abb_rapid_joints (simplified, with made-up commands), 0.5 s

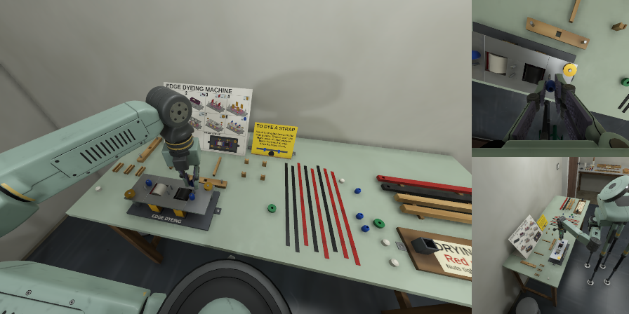R joints -80 107 71 127 66 94 -47, 568 76 144, 0 0 -100, -6 -100 0, 15. Torso joints 618. Base. Camera 237 -12 551, 71 -11 -70, -15 -99 0
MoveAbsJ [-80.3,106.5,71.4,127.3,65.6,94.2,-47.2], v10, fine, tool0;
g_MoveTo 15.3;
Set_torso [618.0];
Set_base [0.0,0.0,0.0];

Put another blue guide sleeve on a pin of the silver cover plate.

MoveAbsJ [-80.4,105.9,73.0,128.0,67.1,93.3,-47.3], v30, fine, tool0;
g_MoveTo 0.0;
